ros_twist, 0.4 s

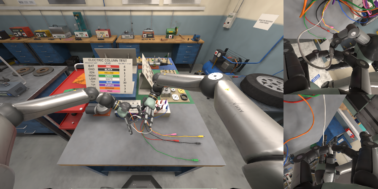R 459 6 164, -70 50 -51, -71 -50 50, 4, tips 0 -13 128, 23 79 145, 0 9 130, -23 86 142. L 461 15 175, -18 -83 -53, 70 -49 52, 11, tips 0 16 129, 23 -101 131, 0 -12 131, -23 -99 132. Base. Head 0 44. Camera 139 1 690, 72 0 -70, 0 -100 0

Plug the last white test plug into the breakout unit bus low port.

right_twist: {linear: {x: 0.000, y: 0.000, z: -0.001}, angular: {x: 0.00, y: 0.00, z: 0.00}}
right_gripper: {position: 0.000}
right_thumb: {thumb_x: 0.000, thumb_y: 0.000, thumb_z: 0.000}
right_index: {index_x: 0.000, index_y: 0.000, index_z: 0.000}
right_middle: {middle_x: 0.000, middle_y: 0.000, middle_z: 0.000}
right_ring: {ring_x: 0.000, ring_y: 0.000, ring_z: 0.000}
left_twist: {linear: {x: -0.002, y: -0.001, z: 0.001}, angular: {x: 0.00, y: 0.00, z: 0.00}}
left_gripper: {position: 0.000}
left_thumb: {thumb_x: 0.000, thumb_y: -0.036, thumb_z: -0.026}
left_index: {index_x: 0.000, index_y: 0.013, index_z: 0.012}
left_middle: {middle_x: 0.000, middle_y: 0.056, middle_z: -0.044}
left_ring: {ring_x: 0.000, ring_y: 0.016, ring_z: 0.014}
cmd_vel: {linear: {x: 0.000, y: 0.000}, angular: {z: 0.000}}
head: {pan: 0.00, tilt: 0.00}
